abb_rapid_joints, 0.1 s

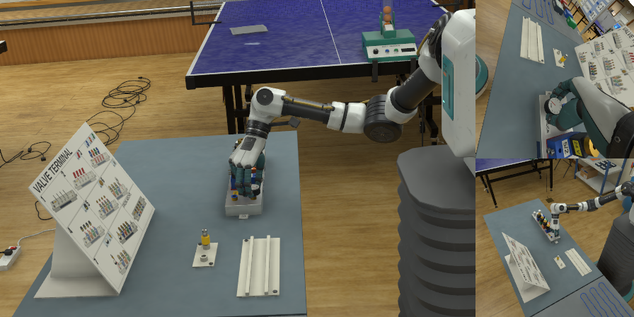R joints 23 38 82 69 -87 -61, 484 -388 59, 1 0 -100, 51 86 0, 31, tips 14 25 124, 24 71 125, 6 71 125, -11 43 56, -22 42 51. Torso joints 372. Base. Camera 367 1267 795, 8 -93 -36, -99 -6 -9
MoveAbsJ [23.2,37.8,81.7,68.8,-87.2,-60.9], vmax, fine, tool0;
g_MoveTo 30.8;
Set_thumb [14.1,24.8,124.2];
Set_index [23.6,70.6,125.1];
Set_middle [5.8,70.7,124.9];
Set_ring [-10.5,42.8,56.4];
Set_little [-22.0,41.9,51.1];
Set_torso [371.9];
Set_base [0.0,0.0,0.0];

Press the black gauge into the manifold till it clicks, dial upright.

MoveAbsJ [23.3,37.0,79.7,68.1,-86.5,-62.6], vmax, fine, tool0;
g_MoveTo 15.6;
Set_thumb [20.2,72.7,99.2];
Set_index [20.7,42.8,115.3];
Set_middle [5.3,46.2,114.1];
Set_ring [-10.8,43.1,56.2];
Set_little [-21.7,42.0,51.2];
Set_base [0.0,-0.1,0.0];
